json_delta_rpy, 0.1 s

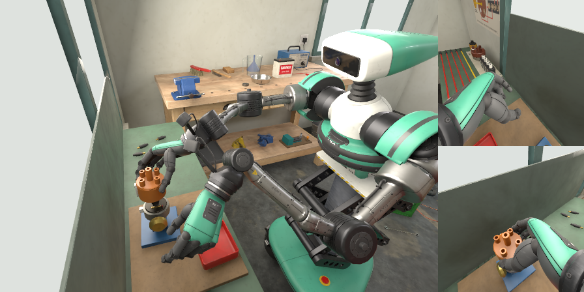R 763 52 189, 51 47 -73, 67 -74 0, 65, tips 16 6 125, 21 85 125, 4 86 125, -13 81 121, -27 81 110. L 735 234 171, 65 -17 -74, -26 -97 0, 29, tips 15 -16 125, 15 -77 125, 6 -44 74, -10 -40 66, -21 -39 60. Base. Camera 714 531 587, -23 -81 -54, -96 27 0

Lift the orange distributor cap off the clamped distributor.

{"right": {"position": {"x": -0.8, "y": -5.1, "z": 3.6}, "grip": 0.52}}
